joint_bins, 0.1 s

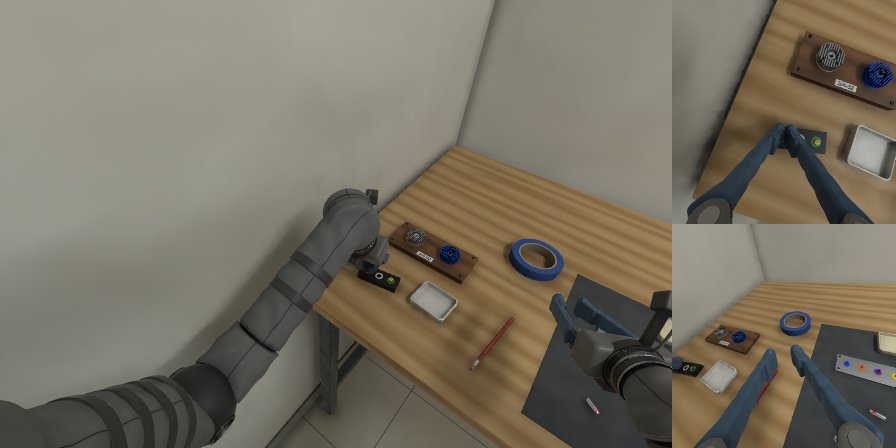R joints 85 57 -124 127 10 -71 -52, 563 -230 142, 87 13 -47, 14 -99 -1, 22. L joints 26 4 -20 91 42 -107 45, 631 126 34, 43 -8 -90, -17 -99 0, 0. Camera 119 35 639, 69 23 -68, 33 -94 1

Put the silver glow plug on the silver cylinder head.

128 128 128 128 128 128 128 45 129 127 129 130 130 123 129 1
